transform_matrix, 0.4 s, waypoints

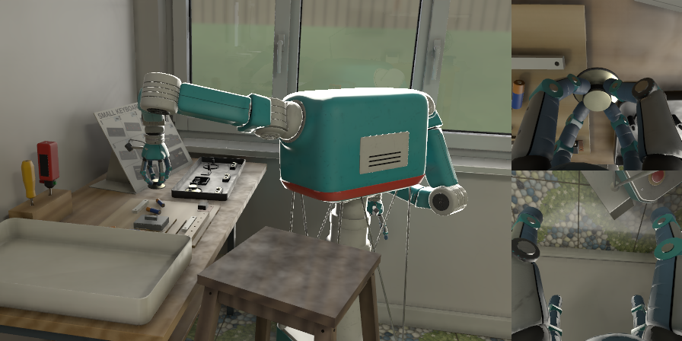R 152 -253 553, -2 2 -100, 99 13 -2, 126, tips 0 -73 123, 72 0 123, 0 72 123, -72 0 123. L 370 504 799, 0 0 -100, 100 8 0, 24, tips 0 19 123, 18 0 122, 0 -19 123, -20 0 123. Base. Camera -1072 1027 1291, 81 -51 -29, -52 -85 3
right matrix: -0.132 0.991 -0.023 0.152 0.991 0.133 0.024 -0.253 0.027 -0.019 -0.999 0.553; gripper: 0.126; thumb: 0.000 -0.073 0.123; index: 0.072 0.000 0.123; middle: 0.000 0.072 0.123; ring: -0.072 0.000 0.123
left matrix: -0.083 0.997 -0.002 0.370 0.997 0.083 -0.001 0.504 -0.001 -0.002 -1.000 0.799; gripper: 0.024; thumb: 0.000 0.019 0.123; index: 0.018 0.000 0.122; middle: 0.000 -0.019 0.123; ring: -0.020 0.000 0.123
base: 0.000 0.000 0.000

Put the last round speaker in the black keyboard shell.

right matrix: -0.132 0.991 -0.024 0.152 0.991 0.133 0.024 -0.253 0.027 -0.021 -0.999 0.553
left matrix: -0.095 0.995 0.003 0.436 0.995 0.095 -0.007 0.421 -0.007 0.003 -1.000 0.798; gripper: 0.009; thumb: 0.000 0.004 0.116; index: -0.003 0.002 0.111; middle: 0.000 0.002 0.112; ring: 0.004 0.001 0.110
